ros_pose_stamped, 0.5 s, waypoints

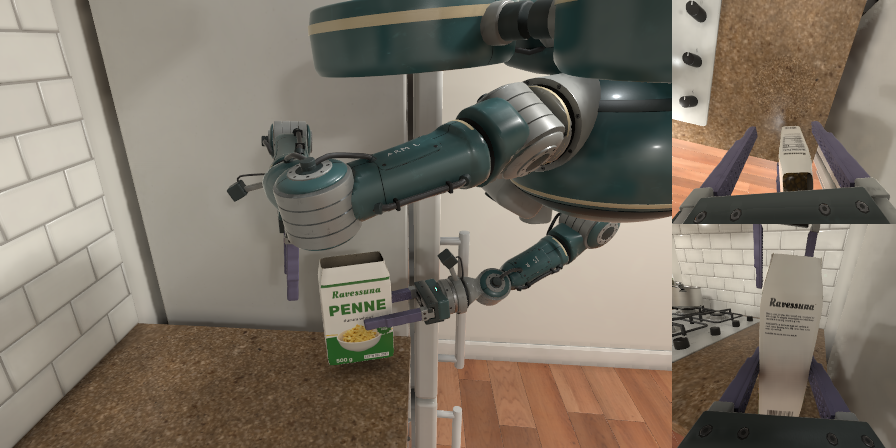R 252 244 110, 47 88 -10, 88 -47 0, 55. L 300 364 205, 4 9 -99, 90 -43 0, 80. Camera -292 653 555, 78 -51 -37, -57 -82 -7
right_pose: {position: {x: 0.2523, y: 0.2438, z: 0.1101}, orientation: {x: -0.637, y: -0.381, z: -0.575, w: 0.344}}
right_gripper: {position: 0.0552}
left_pose: {position: {x: 0.2995, y: 0.3636, z: 0.2048}, orientation: {x: -0.846, y: -0.531, z: -0.042, w: 0.029}}
left_gripper: {position: 0.0800}

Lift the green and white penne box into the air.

right_pose: {position: {x: 0.2404, y: 0.2355, z: 0.1741}, orientation: {x: -0.625, y: -0.392, z: -0.574, w: 0.356}}
right_gripper: {position: 0.0503}
left_pose: {position: {x: 0.2997, y: 0.3637, z: 0.2048}, orientation: {x: -0.846, y: -0.531, z: -0.042, w: 0.029}}
